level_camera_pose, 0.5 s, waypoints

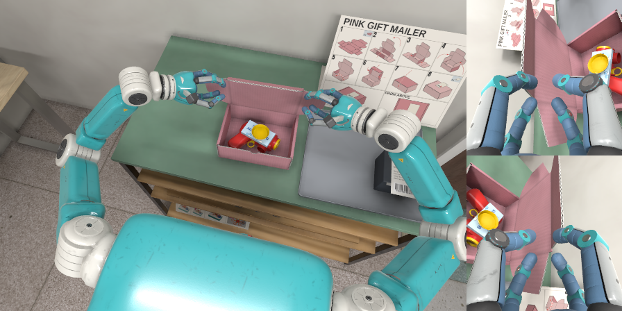R 185 622 453, -67 39 63, 59 -22 77, 30, tips 0 -22 123, 22 0 123, 0 21 123, -21 0 123. L -51 627 506, 87 40 28, 21 21 -95, 30, tips 0 22 123, 20 0 122, 0 -21 123, -22 0 123. Base. Camera 1723, -2 90 44, 100 2 0
R546655363433539563559478577030t500500500i500500500m500500500r500500500 L487657377587540528521521405030t500500500i500500500m500500500r500500500 B500500500

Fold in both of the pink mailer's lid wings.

R564655373446580525571526566030 L474656393559581502539473412030i501500501
